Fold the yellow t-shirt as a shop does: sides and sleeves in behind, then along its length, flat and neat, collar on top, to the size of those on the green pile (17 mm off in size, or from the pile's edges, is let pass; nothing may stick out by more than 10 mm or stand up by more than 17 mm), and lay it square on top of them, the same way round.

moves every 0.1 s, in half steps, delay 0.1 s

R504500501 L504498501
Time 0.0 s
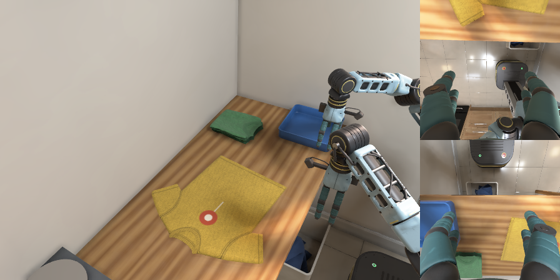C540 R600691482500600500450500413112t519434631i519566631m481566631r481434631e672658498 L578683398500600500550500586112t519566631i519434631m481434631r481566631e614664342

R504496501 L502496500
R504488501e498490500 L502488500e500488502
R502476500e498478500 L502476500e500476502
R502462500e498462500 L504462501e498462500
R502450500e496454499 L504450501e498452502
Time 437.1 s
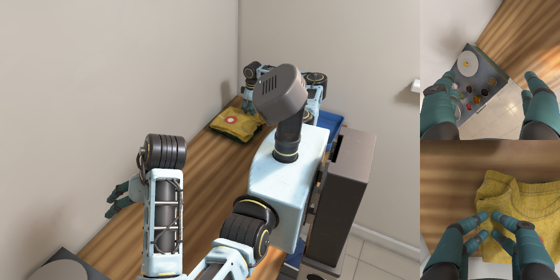C540 R538729579498600501450500413004t519490631i519510631m481510631r481490631e594666526 L454648366461591516592537517112t519566631i519434631m481434631r481567631e479649300

R501506496
hold
R500504498
R500504498
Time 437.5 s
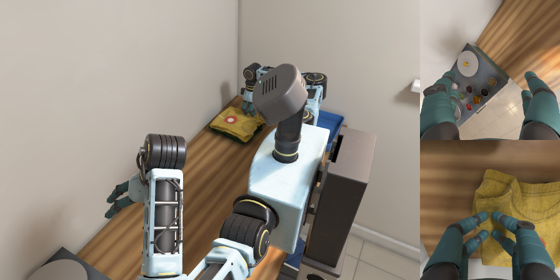C540 R538731579498600501450500413004t519490631i519510631m481510631r481490631e594666526 L454648366461591516592537517112t519566631i519434631m481434631r481567631e479649300

R500506498
R502506498
R502506498
R500504498
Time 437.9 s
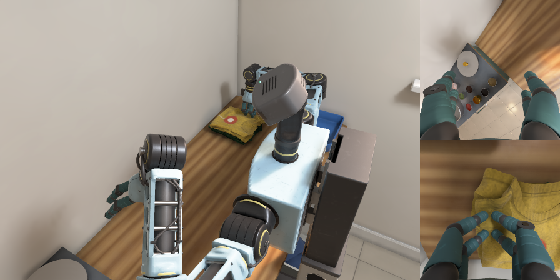C540 R538732579498600501450500413004t519490631i519510631m481510631r481490631e594667526 L454648366461591516592537517112t519566631i519434631m481434631r481567631e479649300

R500504498
R500506498
R500506498
R500506498
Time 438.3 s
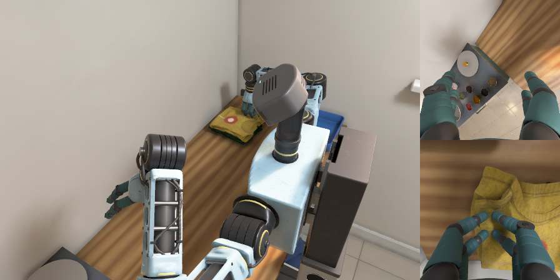C540 R538732579498600501450500413004t519490631i519510631m481510631r481490631e594667526 L454648366461591516592537517112t519566631i519434631m481434631r481567631e479649300

R500508498
R502510498
R502498500
R502498500
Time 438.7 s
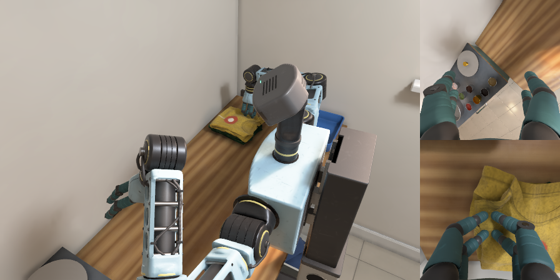C540 R538733579498600501450500413003t519490631i519509631m481510631r481490631e594667526 L454648366461591516592537517112t519566631i519434631m481434631r481567631e479649300

hold
Ri500501500
hold
hold
R502496498t500501501i500501501
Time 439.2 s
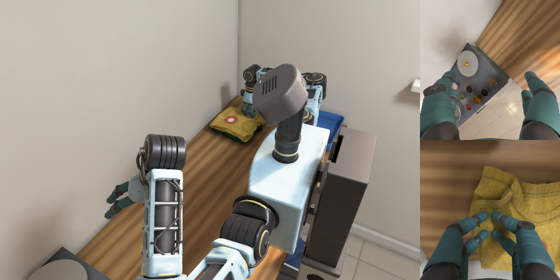C540 R538732579498600501450500413004t519490631i519510631m481510631r481490631e594667526 L454648366461591516592537517112t519566631i519434631m481434631r481567631e479649300

R502488498
R502482498
R503476496
R505472497t500500499
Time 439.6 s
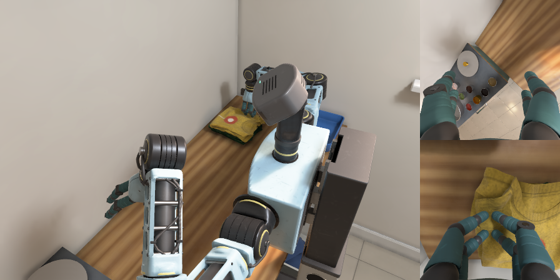C540 R538731579498600501450500413004t519491632i519511631m481510631r481490631e594666526 L454648366461591516592537517112t519566631i519434631m481434631r481567631e479649300

R509468496t500496499i500502499m500503500r500497500
R514468492502500502500
R519468487t500495500i500504500m500505500r500495500
R525470484504500503500t500496500i500504500m500504500r500496500
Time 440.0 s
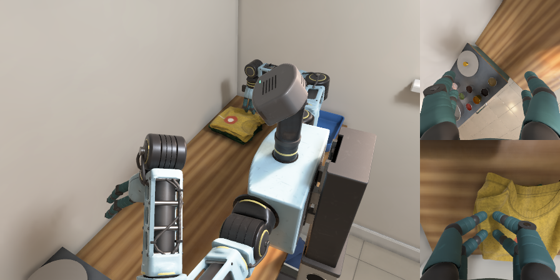C540 R540726578498600501450500413009t519487631i519512631m481512631r481488631e596666525 L454648366461591516592537517112t519566631i519434631m481434631r481567631e479649300

R530472481504500503500t500494500i500506500m500506500r500494500
R534480480503500505500i500505500
R534486480t500495500i500506500m500506500r500494500
R532492481501500504500t500496500i500505500m500505500r500495500
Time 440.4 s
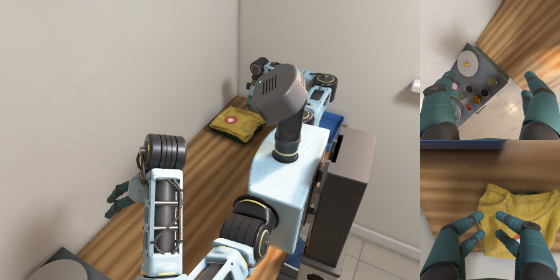C540 R545722576496600503450501413020t519481631i519518631m481518631r481482631e602666522 L454648366461591516592537517112t519566631i519434631m481434631r481567631e479649300

R530494481501500504500t500495500i500506500m500506500r500494500
R528496483t500495500i500505500m500505500r500495500
R528496483502500502500t500495500i500506500m500505500r500495500
R523496486t500495500i500505500m500505500r500495500
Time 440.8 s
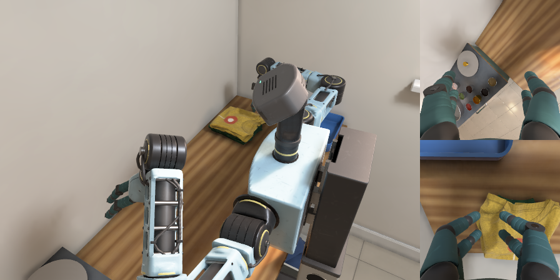C540 R550721573494600504450501413032t519476631i519524631m481524631r481476631e607666518 L454648366461591516592537517112t519566631i519434631m481434631r481567631e479649300

R519498487500500502500t500497500
R512498492500500502500
hold
hold
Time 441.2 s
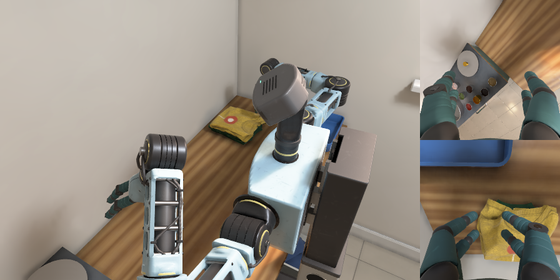C540 R552720571493600505450500413039t519472631i519528631m481528631r481472631e611665515 L454648366461591516592537517112t519566631i519434631m481434631r481567631e479649300

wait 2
R505500495
R512502492i500499500m500499500r500501500
R516502489502500502500t500507498i500488497m500488497r500512497
R521504486t500505500i500495500m500495500r500505500e522506482
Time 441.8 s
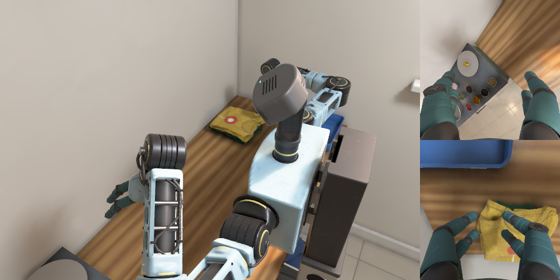C540 R553721571492600505450500413040t519472631i519528631m481528631r481472631e612665514 L454648366461591516592537517112t519566631i519434631m481434631r481567631e479649300

R525506484502500502500i500496500m500496500r500504500e524506478
R528508483502500502500t500503500i500495499m500495499r500505499e523506476
R528512481t500514495i500478492m500478492r500522492e527502474
R530514481502500502500t500504500i500496500m500496500r500504500e525502472
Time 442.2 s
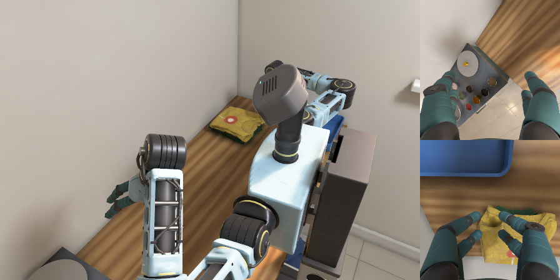C540 R557722568491599506450500413028t519477631i519521631m481522631r481478631e615666511 L454648366461591516592536517112t519566631i519434631m481434631r481567631e479649300

R528518481501500504500t500502501i500500502m500499502r500501502e523504472
R528518481t500499503i500503504m500503504r500497504e523506472 Le498502500
R528520481501500504500t500502501
R528522483t500504501i500497501m500497501r500503501
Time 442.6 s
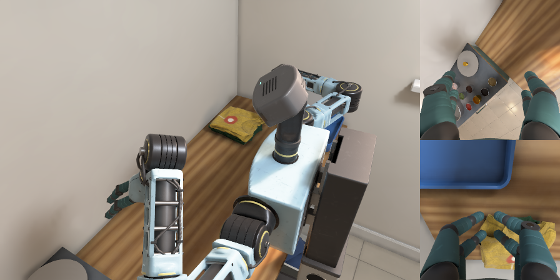C540 R561725565489599507450500413015t519483631i519515630m481514630r481486630e619667506 L454648366461591516592537517112t519566631i519434631m481434631r481567631e479649300

R526526482t500505500i500496500m500496500r500504500
R523528484t500505500
R519528487t500508497i500487495m500487495r500513495
R514528490t500501500i500499500m500499500r500501500
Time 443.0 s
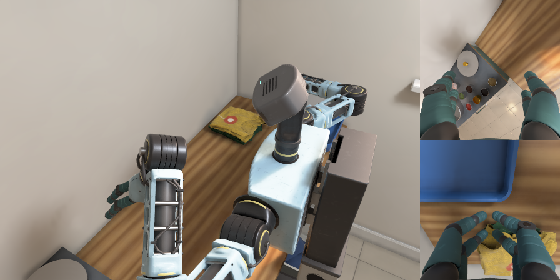C540 R566729563488599507450500413006t519488631i519511631m481511631r481489631e623667501 L454648366461591516592537517112t519566631i519434631m481434631r481567631e479649300

R507526495
R503524496t500498501
R498520500
R498516500
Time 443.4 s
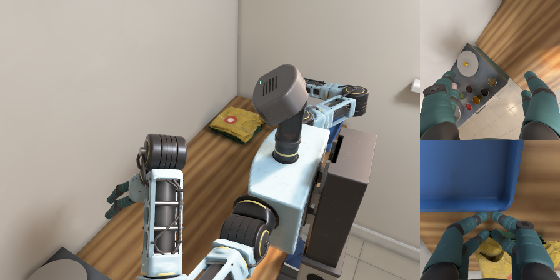C540 R567734562488599507450500413003t519490631i519509631m481509631r481491631e623667501 L454648366461591516592537517112t519566631i519434631m481434631r481567631e479649300

R498512500
hold
R500500500
hold
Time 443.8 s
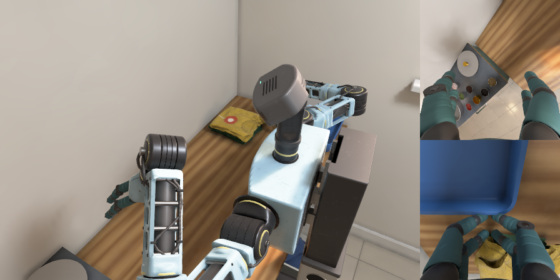C540 R567736562488599507450500413004t519490631i519510631m481510631r481490631e623667501 L454648366461591516592537517112t519566631i519434631m481434631r481567631e479649300

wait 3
R500500500
hold
hold
R498498500
R496498501
R493498503
R493500503
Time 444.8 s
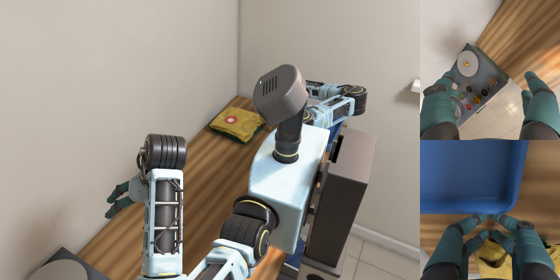C540 R567736562488599507450500413004t519490631i519510631m481510631r481490631e623667502 L454648366461591516592537517112t519566631i519434631m481434631r481567631e479649300

R491500503
R491500504
R491498506
R491498506
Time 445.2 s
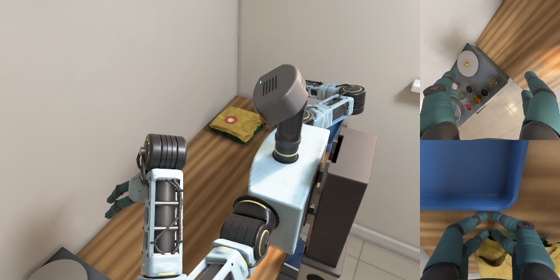C540 R565736563488599507450500413004t519490631i519510631m481510631r481490631e622667503 L454648366461591516592537517112t519566631i519434631m481434631r481567631e479649300

R489498506
R489500506
R488500508
R488500508
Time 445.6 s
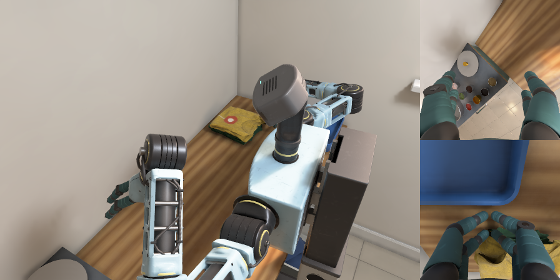C540 R563736564488599507450500413004t519490631i519510631m481510631r481490631e620667505 L454648366461591516592537517112t519566631i519434631m481434631r481567631e479649300

R488498508
R488498508
R489498506
R489498506
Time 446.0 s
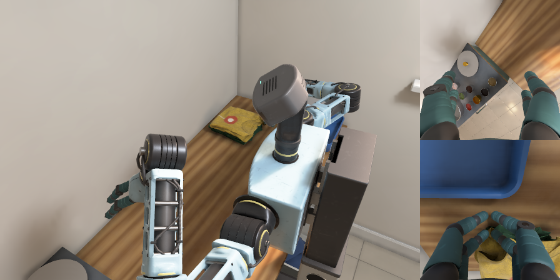C540 R561736566488599507450500413004t519490631i519510631m481510631r481490631e619667507 L454648366461591516592537517112t519566631i519434631m481434631r481567631e479649300

R489498506
R491498506
R493498505
R493498505
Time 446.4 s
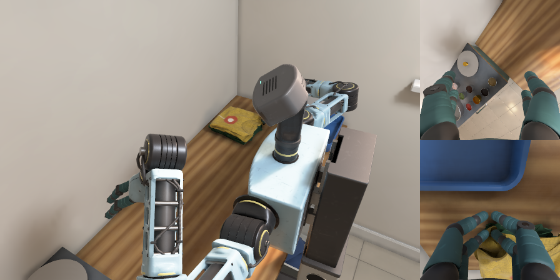C540 R559736567488599507450500413004t519490631i519510631m481510631r481490631e617667508 L454648366461591516592537517112t519566631i519434631m481434631r481567631e479649300

R493498503
R495498503
hold
hold
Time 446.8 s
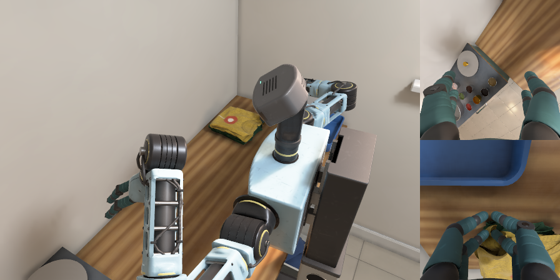C540 R558736568488599507450500413004t519490631i519510631m481510631r481490631e616667509 L454648366461591516592537517112t519566631i519434631m481434631r481567631e479649300

hold
Rt500504500i500496500m500495500r500505500
hold
Rt500505500i500495500
Rt500505500i500495500m500494500r500506500
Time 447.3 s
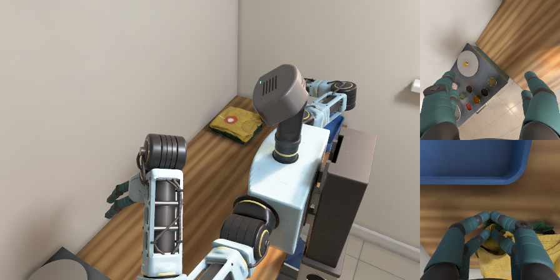C540 R558736568488599507450500413000t519493631i519507631m481508632r481492632e616667510 L454648366461591516592537517112t519566631i519434631m481434631r481567631e479649300

Rt500505500i500495500m500493499r500507499
Rt500506500i500494500r500508499
Rt500506497i500491496m500490495r500510495
Rt500516491i500475486m500474485r500526485
Rt500527482i500461470m500460470r500540470
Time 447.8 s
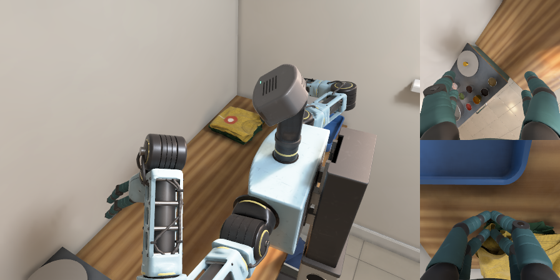C540 R558736568488599507450500413000t519495633i519507633m481507633r481493633e616667510 L454648366461591516592537517112t519566631i519434631m481434631r481567631e479649300

Rt500533476i500454458m500453458r500547457
Rt500532476
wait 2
R500498500500498502500
R500496500499498506500
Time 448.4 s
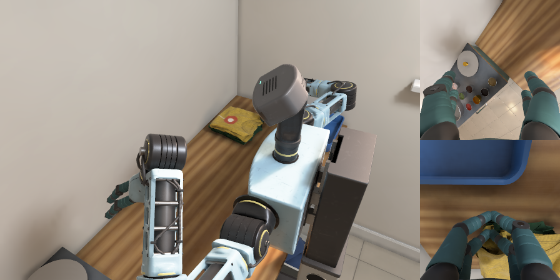C540 R558736568488599507450500413000t519497631i519506632m481504632r481495632e616667510 L454648366461591516592537517112t519566631i519434631m481434631r481567631e479649300

R500494500500498510500e508514489
R502494500499498514500
R502494502499498516500
R501496504499498518500
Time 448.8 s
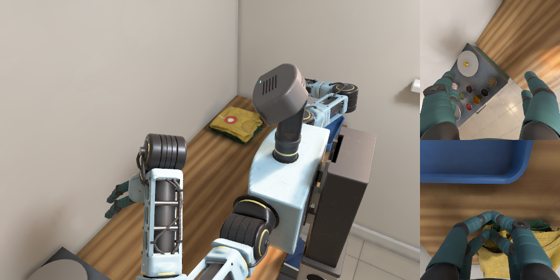C540 R558735568482598506451497413000t519497631i519506632m481504632r481495632e617669508 L454648366461591516592537517112t519566631i519434631m481434631r481567631e479649300

R499496504499498518500
R499498504499498516500
R497498504499498514500
R497500504500498512500
